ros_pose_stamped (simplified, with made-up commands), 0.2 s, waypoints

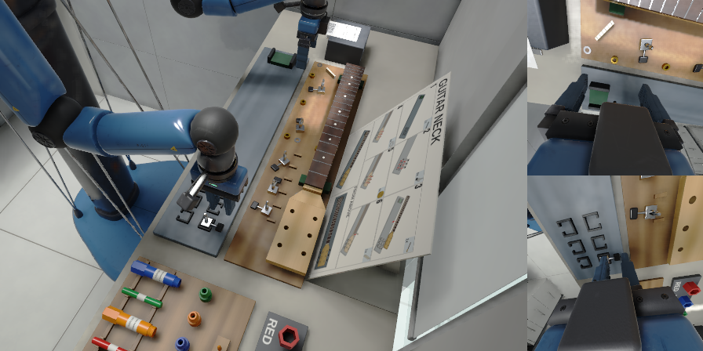R 444 -192 84, 0 -1 -100, 100 -3 0, 24. L 472 345 89, 0 0 -100, 0 -100 0, 94. Base. Camera 631 -537 742, -16 55 -82, 94 33 3
right_pose: {position: {x: 0.4439, y: -0.1925, z: 0.0835}, orientation: {x: 0.718, y: 0.696, z: -0.002, w: 0.003}}
right_gripper: {position: 0.0243}
left_pose: {position: {x: 0.4723, y: 0.3446, z: 0.0887}, orientation: {x: -1.000, y: 0.000, z: 0.000, w: 0.000}}
left_gripper: {position: 0.0940}
base: {forward: 0.0000, left: 0.0000, turn_left: 0.000}

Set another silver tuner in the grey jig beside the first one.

right_pose: {position: {x: 0.4864, y: -0.1627, z: 0.0842}, orientation: {x: 0.736, y: 0.677, z: -0.002, w: 0.003}}
left_pose: {position: {x: 0.4729, y: 0.3448, z: 0.0882}, orientation: {x: -1.000, y: 0.000, z: 0.000, w: 0.000}}
